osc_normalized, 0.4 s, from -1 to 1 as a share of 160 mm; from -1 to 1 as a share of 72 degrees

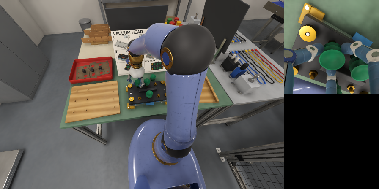R 450 104 86, 1 0 -100, -1 -100 0, 33, tips 0 -24 146, 22 13 146, -22 12 146. Base. Head -9 57. Camera 9 141 635, 53 -8 -84, -15 -99 0

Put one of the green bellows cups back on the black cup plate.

[0.000, 0.001, -0.034, 0.000, 0.000, 0.000, 0.75, 0.000, 0.009, -0.007, -0.009, -0.006, -0.008, 0.012, -0.008, -0.010, 0.000, 0.000, 0.000, 0.000, 0.000]
